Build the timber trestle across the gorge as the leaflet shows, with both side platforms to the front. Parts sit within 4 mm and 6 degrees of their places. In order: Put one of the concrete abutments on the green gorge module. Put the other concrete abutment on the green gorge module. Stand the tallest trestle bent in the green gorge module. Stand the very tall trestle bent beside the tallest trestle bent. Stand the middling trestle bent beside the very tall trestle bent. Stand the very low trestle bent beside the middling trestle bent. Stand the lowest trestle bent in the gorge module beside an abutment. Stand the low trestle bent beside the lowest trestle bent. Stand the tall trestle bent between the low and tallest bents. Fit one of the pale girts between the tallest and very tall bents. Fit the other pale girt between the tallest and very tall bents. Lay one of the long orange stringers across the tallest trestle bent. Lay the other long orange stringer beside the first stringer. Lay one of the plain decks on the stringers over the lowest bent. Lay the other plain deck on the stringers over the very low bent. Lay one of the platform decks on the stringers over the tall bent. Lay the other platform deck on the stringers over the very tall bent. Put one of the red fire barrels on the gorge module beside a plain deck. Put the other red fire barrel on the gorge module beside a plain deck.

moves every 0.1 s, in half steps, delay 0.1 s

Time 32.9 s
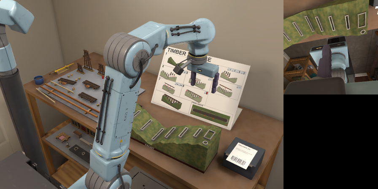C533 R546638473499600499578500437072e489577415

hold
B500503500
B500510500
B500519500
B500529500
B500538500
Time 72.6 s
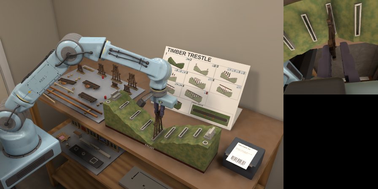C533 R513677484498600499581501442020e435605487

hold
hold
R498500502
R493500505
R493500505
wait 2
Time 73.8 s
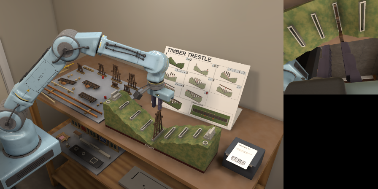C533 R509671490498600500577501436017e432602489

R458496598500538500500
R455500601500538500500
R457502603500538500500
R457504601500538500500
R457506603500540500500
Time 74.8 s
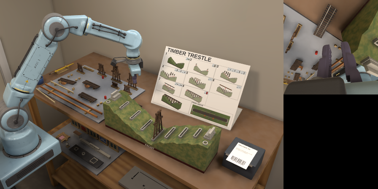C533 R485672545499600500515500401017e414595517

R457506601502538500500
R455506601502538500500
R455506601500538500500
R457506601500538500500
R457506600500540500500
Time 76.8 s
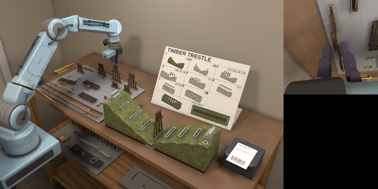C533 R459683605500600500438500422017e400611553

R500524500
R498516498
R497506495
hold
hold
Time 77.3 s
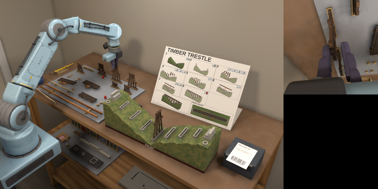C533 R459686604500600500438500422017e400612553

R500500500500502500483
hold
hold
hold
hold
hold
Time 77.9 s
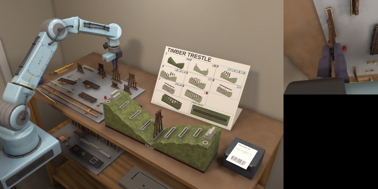C533 R459686604500600500437500422005e400611553

hold
hold
R500482500
R500460498500498500500
R505442485500488500500
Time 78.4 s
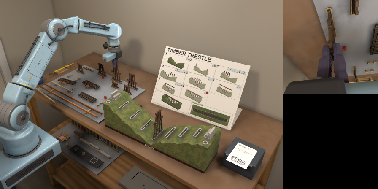C533 R459685604500600500437500422005e399611553

R513436468500478500500
R522436441500472500500
R528444422500468500500
R532452413500464500500
R532458413498464500500
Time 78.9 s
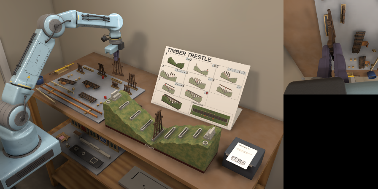C533 R463669592500600501455501411005e401602542

R532462411498464500500
R533462407500464500500
R536464405500462500500
R535466407498462500500
R535470407498464502500
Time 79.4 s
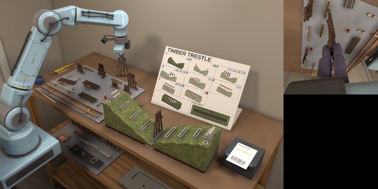C533 R473658567500600501488501401005e403593527

R536472405500464500500
R536476403500464500500
R534480403500464500500
R536486403500464500500
R536492401500464500500
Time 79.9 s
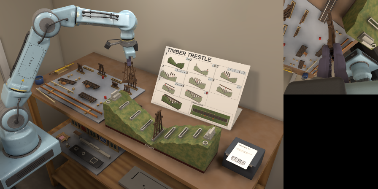C533 R483651539499600500526501403005e408589511

R536502403500464500500
R536512403500462500500
R536528405500462500500
R532540411500464500500
R531552417500464500500
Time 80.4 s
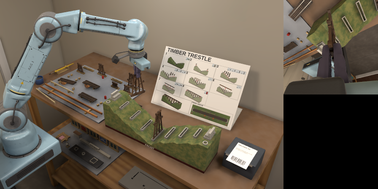C533 R492653515498600501555501416005e413590502

R530558420500464500500
R526560430500466498500
R522560441500470498500
R514550462500480500500
R505536485500490500500
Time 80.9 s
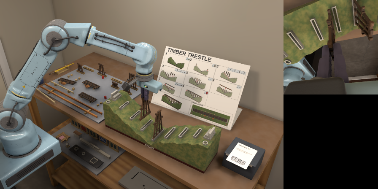C533 R500669494498600501579502438005e422594493

R500518498
hold
R500500500
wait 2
R500502500
R498504498
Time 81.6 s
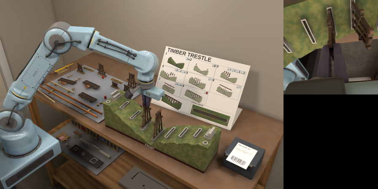C533 R501673492498600501581502442005e424596492

R498504498
R500504500
R500510500
R500514500
R500514500
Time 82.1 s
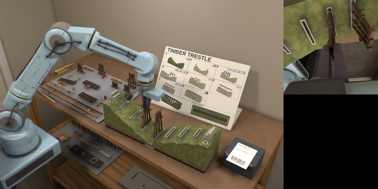C533 R500675492498600501581502442005e424596492

R500512500
R500508500
hold
hold
R500500500500500500514
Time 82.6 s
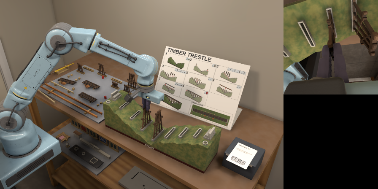C533 R500677492498600501581502442005e425596492

hold
hold
hold
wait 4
R498500502
R495500505
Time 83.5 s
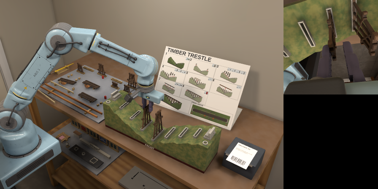C533 R500677492498600501581502442020e425596492

R493500505
hold
hold
hold
R500480502
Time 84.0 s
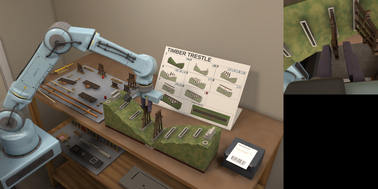C533 R499677493498600501581502442020e424596492

R496460509500504500497
R483462535500514500500
R471476563498524500500
R460488588498530502500
R453494599500534500500
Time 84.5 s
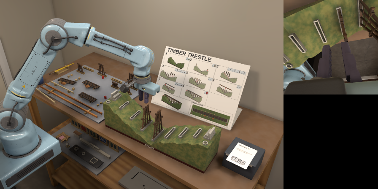C533 R496670500498600500575501434017e420593496

R451502600500534500500
R451506600500534500500e465490552
R453510603500536500500
R451510602500536500500
R451512600500534500500
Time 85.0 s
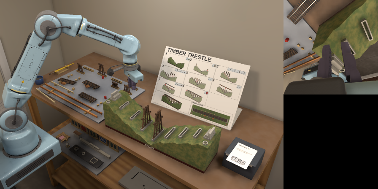C533 R481671530499600500547501412017e408589511

R453514601500534500500
R453514601500536500500
R451514600500536500500
R451516600500534500500
R453516601502534500500
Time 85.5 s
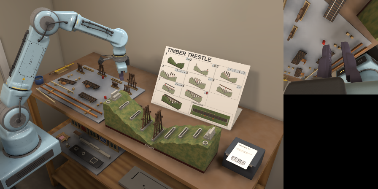C533 R469674555499600500518500402017e402590522

R453514601502536500500
R451516600500536502500
R451516600500536500500
R451518600500536500500
R452516598500534500500
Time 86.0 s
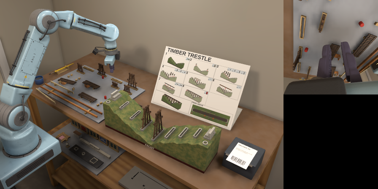C533 R456679583499600500485500401017e396596537

R453518601502534500500
R451518600502536500500
R452516598500536500500
R454516595500532500500
R461516584500530500500
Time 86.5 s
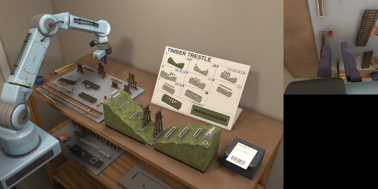C533 R442683610500600500453500412017e390607554

R471512563500522500500
R479508541502514500500
R490502518
hold
R502500500500500500500
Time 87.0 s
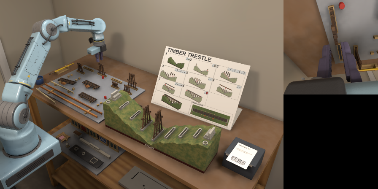C533 R435686625500600500437500422017e387616562

hold
hold
R504508493
R504516489
R504522491
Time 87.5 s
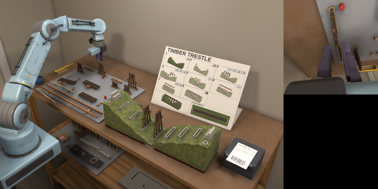C533 R435687624500600500437500422017e387616562

R501524494
R501524496
R500522498
R498516498
R496508497
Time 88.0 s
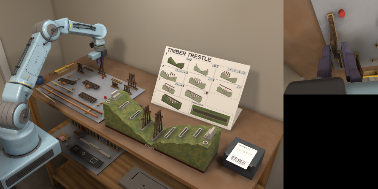C533 R436694623500600500437500422017e387617563

hold
hold
R500500500500500500483
hold
hold
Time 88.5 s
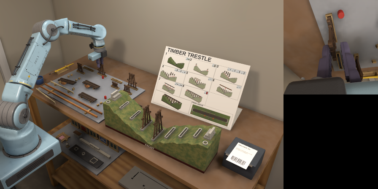C533 R435694623500600500437500422013e387617563

hold
hold
hold
hold
hold
R502480500
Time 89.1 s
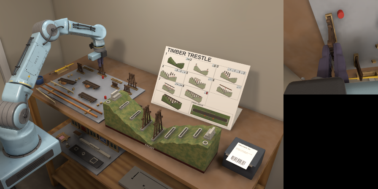C533 R435694623500600500438500422005e387617563

R503462496
R506456483500492498500
R509464465500482500500
R513470444500472500500
R519474428500466500500
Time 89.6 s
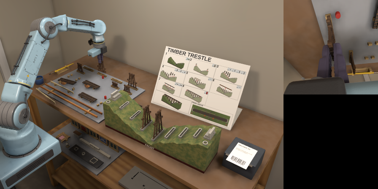C533 R436686619500600500443500418005e387611559

R520476422500464500500
R520480420498464500500
R518482420498464500500
R520482420500462500500
R523482419500462500500
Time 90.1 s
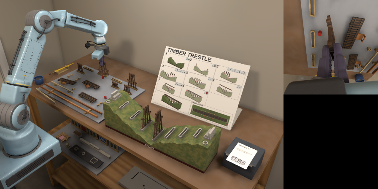C533 R442680598500600500473500404005e389598544

R523482419498464500500
R521482418498464500500
R520484420500464500500
R520484422500464500500
R519486426498466500500
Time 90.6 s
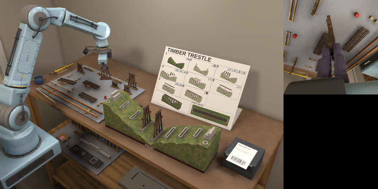C533 R448675576500600500509500400005e391589529

R516490440498474500500
R510492461500482500500
R506496483
R501498494
hold
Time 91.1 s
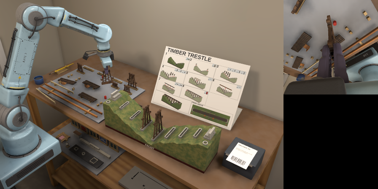C533 R451672562500600500530500404005e392585520

R500500500
B500498500
B500491500
B500477500
B500463500
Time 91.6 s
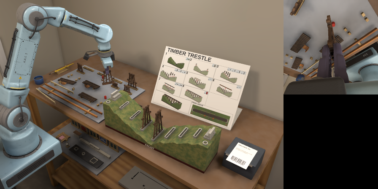C533 R453672561500600500529500404005e393585519

B500452500
B500448500
B500450500
B500457500
B500470500
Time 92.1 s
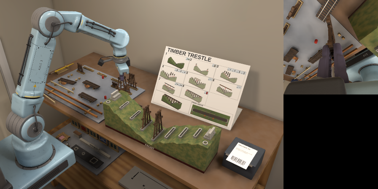C533 R474672544500600500529500404005e412585504

B500487500
hold
hold
R500472498500492500500 B500499500
R501444494500484500500
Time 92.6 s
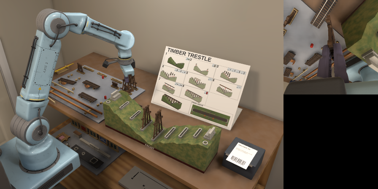C533 R477672541500600500530500405005e418585499

R503424484500476500500
R505424475500474500500
R511450453500474500500
R516482430500474502500
R520506412498472502500
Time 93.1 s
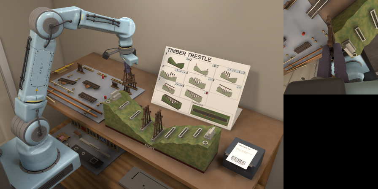C533 R480655532499600500551500414005e415581490

R524520403498468500500
R525530397500466500500
R524536403500468500500
R519550418500470500500
R514560440500472500500
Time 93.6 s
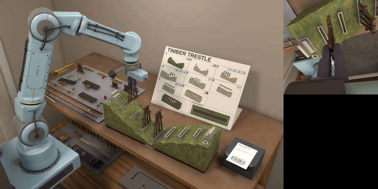C533 R486663506499600500574501433005e416579481

R508554469498482500500
R502540490498492500500
R500522498500496500500
hold
hold
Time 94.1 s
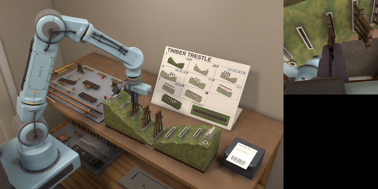C533 R488674500498600499582501442005e421581481

R500498502
hold
hold
R500500502
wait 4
R500504498498500498500
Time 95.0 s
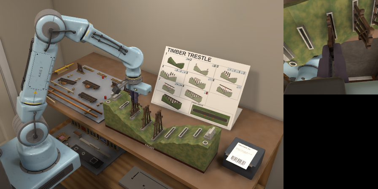C533 R488673501498600499582501442005e421581481

R500506498
R500506500
R500510500
R500514500
R500514500
